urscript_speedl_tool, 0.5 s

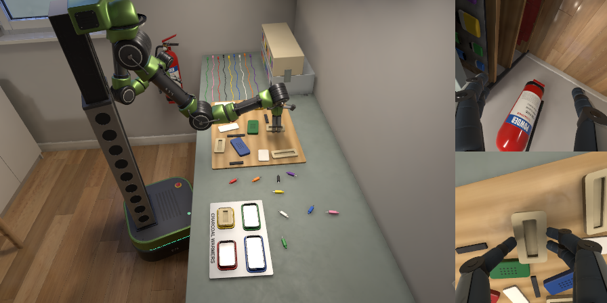R 185 880 1153, 1 100 0, -7 0 -100, 44, tips 0 -31 145, 12 30 146, -12 30 146. L -429 947 1725, 18 88 45, -89 33 -30, 126, tips 0 75 145, 12 -74 147, -12 -74 147. Base. Camera 1813, -4 67 75, 100 6 0

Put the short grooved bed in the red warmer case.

speedl(in_tool([-0.061, 0.290, -0.014, 0.00, -0.01, 0.68]), a=5) # right
rq_move(197) # right
set_thumb([0.000, -0.002, 0.002]) # right
set_index([0.000, 0.004, 0.000]) # right
set_middle([0.000, 0.002, 0.000]) # right
speedl(in_tool([0.000, 0.000, 0.000, 0.00, 0.00, 0.00]), a=5) # left
rq_move(0) # left
set_thumb([0.000, 0.000, 0.000]) # left
set_index([0.000, 0.000, 0.000]) # left
set_middle([0.000, 0.000, 0.000]) # left
set_base([0.000, 0.000, 0.000])
